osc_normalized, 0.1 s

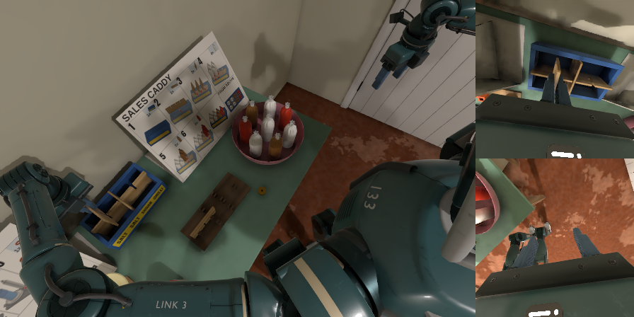R 366 -333 231, 1 0 -100, 0 -100 0, 70. L 488 581 138, 0 -1 -100, 47 -88 1, 4. Base. Camera 121 276 762, 41 -18 -89, -49 -87 -5

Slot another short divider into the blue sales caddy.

[0.000, 0.000, 0.000, 0.000, 0.000, 0.000, -0.27, -0.003, -0.003, -0.054, 0.000, 0.000, 0.000, 1.00, 0.000, 0.000, 0.000]
